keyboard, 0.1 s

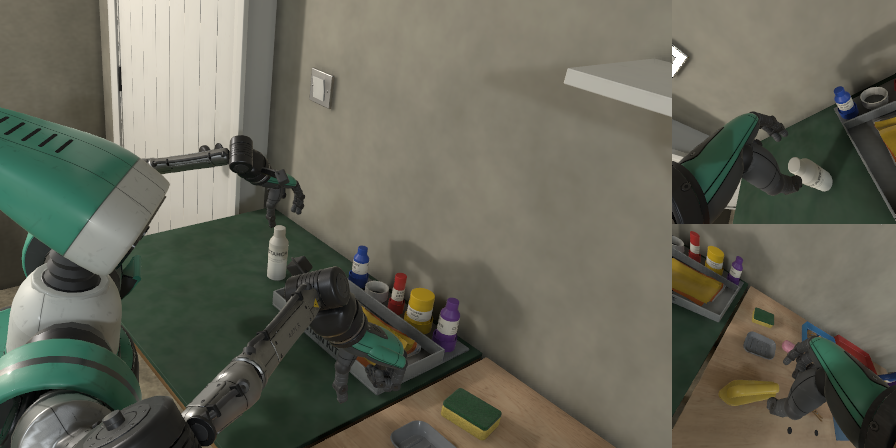R 112 630 745, 0 100 0, 91 0 42, 38, tips 15 10 124, 15 83 125, 6 43 75, -10 40 66, -21 39 59. L -49 678 1390, 10 99 12, -63 16 -76, 64, tips 15 -7 125, 23 -87 125, 7 -87 126, -10 -40 66, -21 -39 59. Base. Camera 850, 5 44 90, 99 -11 0

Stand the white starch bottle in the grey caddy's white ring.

R> x1 L> a1 w1
